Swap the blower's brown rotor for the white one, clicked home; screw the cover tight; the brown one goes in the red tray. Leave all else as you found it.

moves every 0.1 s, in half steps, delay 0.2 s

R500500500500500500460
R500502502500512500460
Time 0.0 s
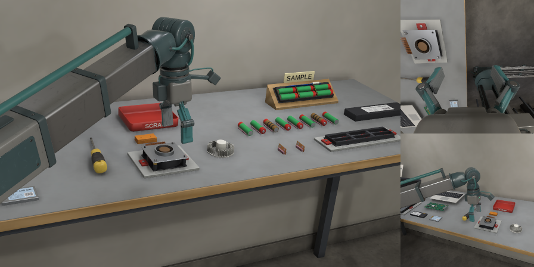C525 R494639546509600499542495410096e475588527

R499502504502530500460
R496506509506562500460
R493508512508594500460
R490510517511620501460
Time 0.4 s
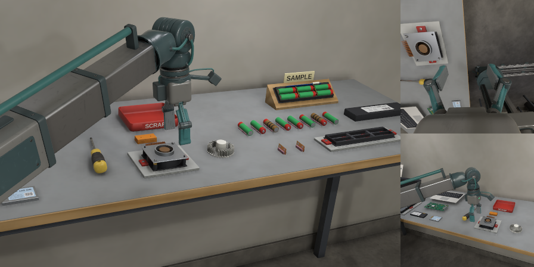C525 R493639547509600498535495406075e475588527

R488510519511634501462
R488510519513642501500
R488512519510644500500
R488512519510644500500
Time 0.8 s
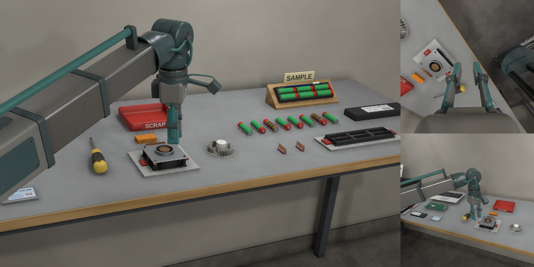C525 R492641549508600499475501403018e474589529

R489512521510644500500
R489510521511644501500
R489510521511646501500
R488510519509646502500
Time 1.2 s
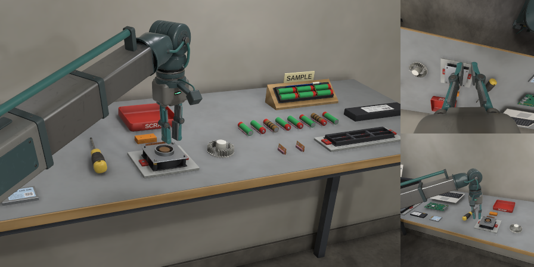C525 R490642552507600499415505447016e473591532

R490512519509646502500
R490512519508646500500
R490512519508646500500
R489512521506646500500
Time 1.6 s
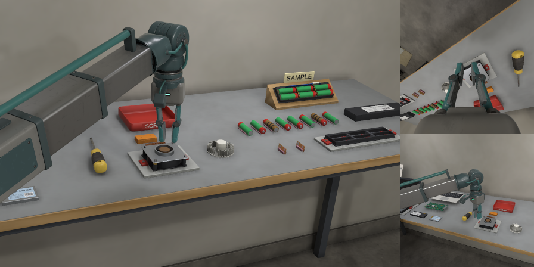C525 R489644555505600499401505512016e473592534

R489512521507644502500
R489512521507644502500
R488512519507644502500
R488510519506646500500
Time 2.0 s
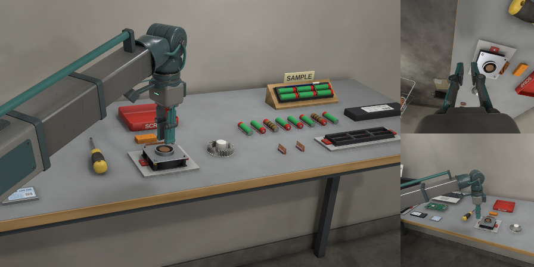C525 R487646558504600499445503584016e472593537

R488510519504646501500
R489510521504646501500
R489512521505646503500
R489512521504646501500
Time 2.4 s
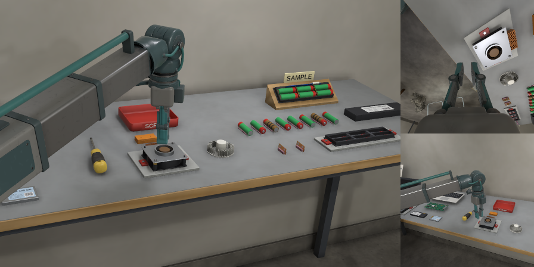C525 R485648561503600499519500598016e471595540

R488512519502646501500
R490514519502644501500
R490520519502644501500
R490534519502636501500
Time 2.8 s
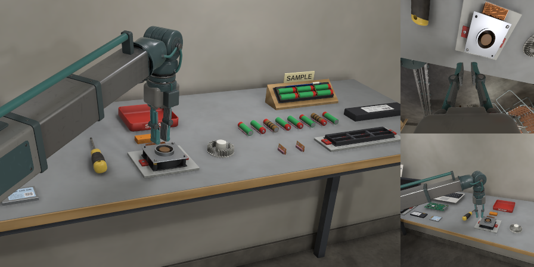C525 R483649564502600500582499557016e470596543

R490554517502624501500
R493560512500596502500
R496556507500562502500
R499540502
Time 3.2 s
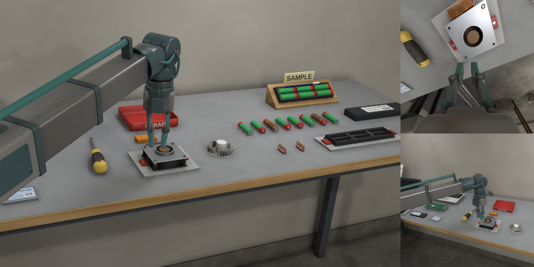C525 R482655567501600500600499490016e470600546

R499524502
hold
R500504500
hold
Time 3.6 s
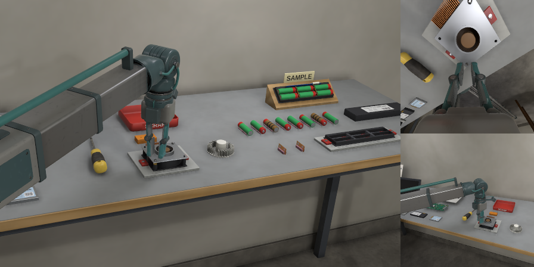C525 R482661568500600500596500471016e470606546

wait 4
R500502498
R498506499
R497510497
R500516498
R500518498
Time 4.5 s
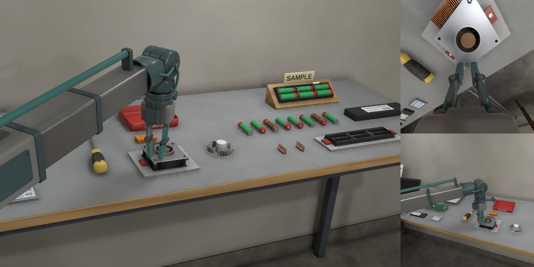C525 R482662568500600500596500471016e470607546

R500518500
R500512500
hold
hold
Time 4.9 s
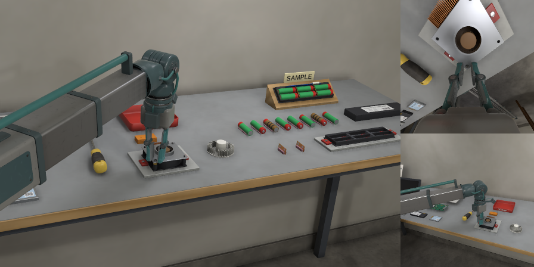C525 R481664567500600500596500471016e469609546

R500502500500500500492
R500500500500498500492
R500500500500496500492
R500500500500486500487
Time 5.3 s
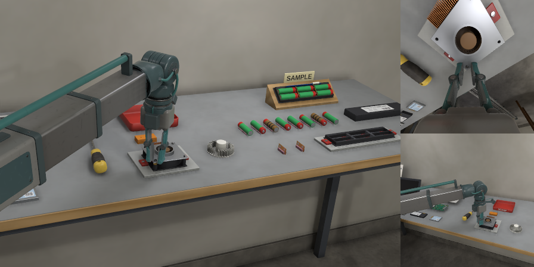C525 R481664567500600500596500471016e469610546

R500500500500446500500
R500500500500400500500
R500500500500360500500
R500500500500342500500
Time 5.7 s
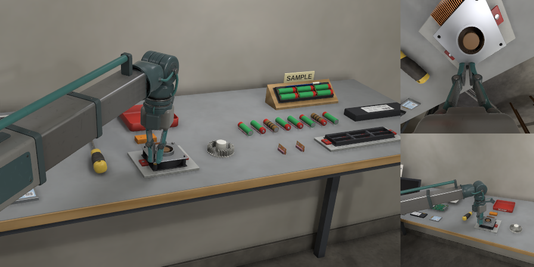C525 R481665568500600500599500484006e469610546

R500500500500334500500
R500500500500332500500
R500500500500330500500
R500500500500330500500
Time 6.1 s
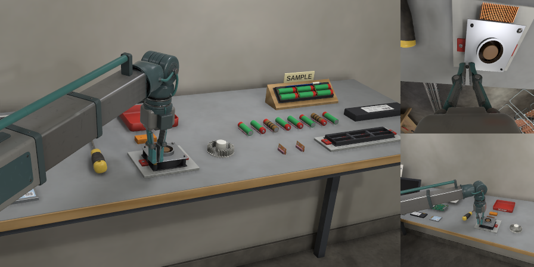C525 R481665568500600500585500552006e469610546

R500500500500330500500
R500500500500330500500
R498500500498330500500
R498500499498330500500
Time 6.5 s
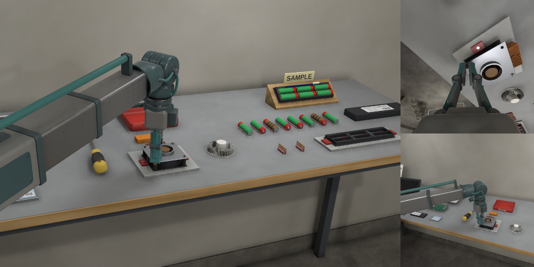C525 R482665568500600500513500599006e469610546

R500500498498330500500
R500500498500330500500
R500500498500328500500
R500500498500330500500
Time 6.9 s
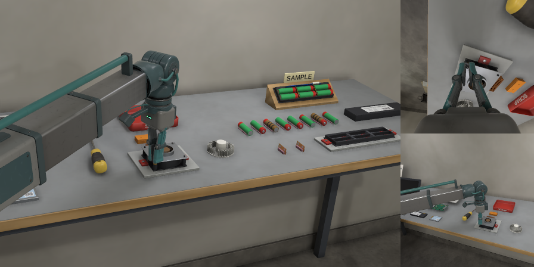C525 R481665568500600500423500563006e469610546

R500500498500330500500
R500500498500330500500
R500500498500330500500
R501500498500330498500
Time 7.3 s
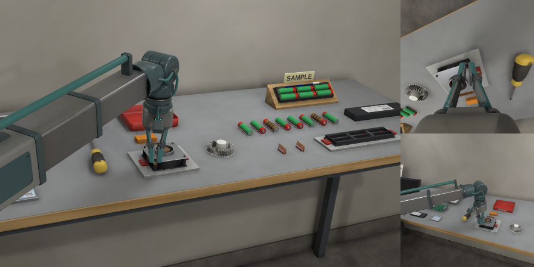C525 R481665568500600500402500479006e469610546

R501500498500330498500
R501500498500330498500
R501500498500330498500
R502500500500330498500
